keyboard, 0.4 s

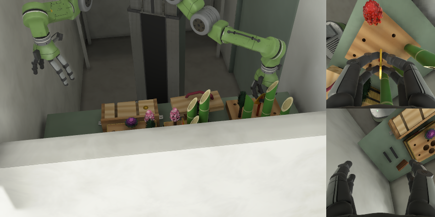R -443 883 1093, 0 100 0, 88 0 -48, 126, tips 18 -74 147, 18 74 147, -18 74 147, -18 -74 147. L 390 1086 1157, 0 100 0, 66 0 -75, 0, tips 18 8 145, 18 -8 144, -18 -7 144, -18 8 144. Base. Camera 1188, -2 70 71, 100 3 0

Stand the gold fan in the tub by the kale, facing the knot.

L> a2 r45
